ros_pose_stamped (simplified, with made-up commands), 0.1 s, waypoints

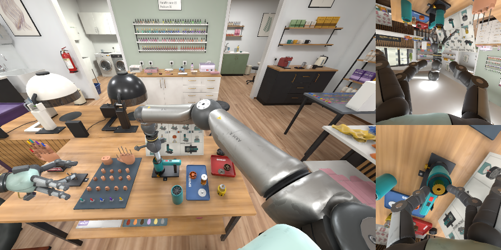R 642 -60 139, -1 -1 -100, 99 10 -1, 33, tips 0 -26 145, 23 103 129, 0 24 147, -23 102 129. L 583 267 293, 16 -93 -34, 98 17 0, 44, tips 0 31 145, 23 -101 131, 0 -30 147, -23 -101 131. Base. Head -24 36. Camera 136 -32 727, 74 -32 -59, -40 -92 0
right_pose: {position: {x: 0.6424, y: -0.0595, z: 0.1394}, orientation: {x: -0.671, y: -0.742, z: 0.006, w: 0.000}}
right_gripper: {position: 0.0330}
right_thumb: {thumb_x: 0.0000, thumb_y: -0.0264, thumb_z: 0.1448}
right_index: {index_x: 0.0230, index_y: 0.1025, index_z: 0.1293}
right_middle: {middle_x: 0.0000, middle_y: 0.0243, middle_z: 0.1469}
right_ring: {ring_x: -0.0230, ring_y: 0.1022, ring_z: 0.1292}
left_pose: {position: {x: 0.5834, y: 0.2665, z: 0.2931}, orientation: {x: 0.527, y: 0.627, z: -0.368, w: 0.440}}
left_gripper: {position: 0.0438}
left_thumb: {thumb_x: 0.0000, thumb_y: 0.0314, thumb_z: 0.1449}
left_index: {index_x: 0.0230, index_y: -0.1011, index_z: 0.1306}
left_middle: {middle_x: 0.0000, middle_y: -0.0301, middle_z: 0.1469}
left_ring: {ring_x: -0.0230, ring_y: -0.1008, ring_z: 0.1308}
base: {forward: 0.0000, left: 0.0000, turn_left: 0.000}
head: {pan: -0.413, tilt: 0.633}

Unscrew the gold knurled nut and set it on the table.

right_pose: {position: {x: 0.6419, y: -0.0591, z: 0.1383}, orientation: {x: -0.800, y: -0.599, z: 0.006, w: -0.003}}
right_gripper: {position: 0.0333}
right_thumb: {thumb_x: 0.0000, thumb_y: -0.0259, thumb_z: 0.1446}
right_index: {index_x: 0.0230, index_y: 0.1018, index_z: 0.1299}
right_middle: {middle_x: 0.0000, middle_y: 0.0235, middle_z: 0.1470}
right_ring: {ring_x: -0.0230, ring_y: 0.1017, ring_z: 0.1301}
left_pose: {position: {x: 0.5836, y: 0.2662, z: 0.2936}, orientation: {x: 0.528, y: 0.624, z: -0.368, w: 0.443}}
left_gripper: {position: 0.0442}
left_thumb: {thumb_x: 0.0000, thumb_y: 0.0314, thumb_z: 0.1450}
left_index: {index_x: 0.0230, index_y: -0.1033, index_z: 0.1284}
left_middle: {middle_x: 0.0000, middle_y: -0.0300, middle_z: 0.1470}
left_ring: {ring_x: -0.0230, ring_y: -0.1031, ring_z: 0.1286}
base: {forward: -0.0001, left: -0.0001, turn_left: 0.000}
head: {pan: -0.410, tilt: 0.633}
